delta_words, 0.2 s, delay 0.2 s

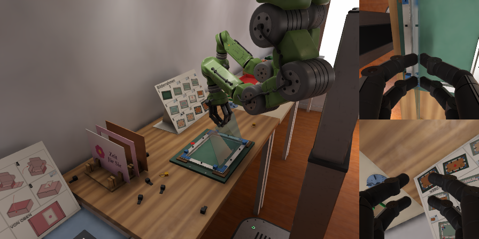R 221 433 1376, -4 99 16, -95 1 -32, 24, tips 18 -20 147, 18 20 147, -18 20 146, -18 -20 146. L 176 494 953, 21 97 -15, -78 26 57, 0, tips 19 6 147, 18 -9 146, -18 -8 147, -18 6 147. Base. Camera 668, -2 44 90, 100 3 0

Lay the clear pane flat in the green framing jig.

R right 0 close 1t500499500i500501500m500500500r500500500 L left 35 down 29 away 25 tipnear 3 tipright 4 open 3t500503499i500496500m500497500r500502499 B500500500
